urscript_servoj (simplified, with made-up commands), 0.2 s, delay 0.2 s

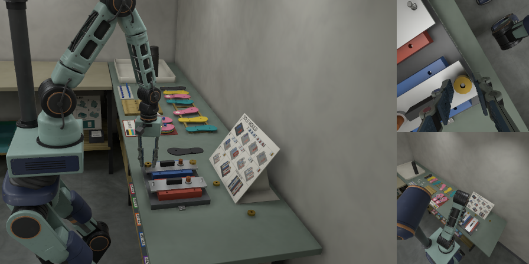R joints -11 28 7 137 -13 15 -44, 340 97 819, 1 0 -100, -96 28 -1, 35. Torso joints 352. Base. Camera 137 -1208 1559, 27 87 -41, 96 -26 8
servoj([-0.1965, 0.4908, 0.1180, 2.3901, -0.2279, 0.2638, -0.7687])
rq_move(190)
set_torso([0.352])
set_base([0.000, 0.000, 0.0000])

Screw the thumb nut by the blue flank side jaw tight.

servoj([-0.0764, 0.5025, 0.2450, 2.3913, -0.4363, 0.2777, -1.2285])
rq_move(210)
set_base([0.000, 0.000, -0.0001])
